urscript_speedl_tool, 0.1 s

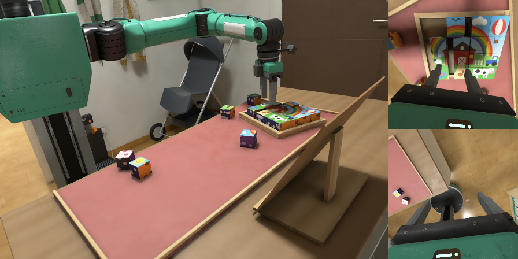R -500 55 373, 0 100 0, -89 0 -46, 110. L 220 288 856, 0 100 1, 19 1 -98, 54. Base. Camera 385, -4 41 91, 99 11 0

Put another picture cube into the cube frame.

speedl(in_tool([0.000, 0.000, 0.000, 0.00, 0.00, 0.00]), a=5) # right
rq_move(0) # right
speedl(in_tool([-0.159, 0.212, -0.008, -0.02, 0.00, 0.94]), a=5) # left
rq_move(129) # left
set_base([0.000, 0.000, 0.00])
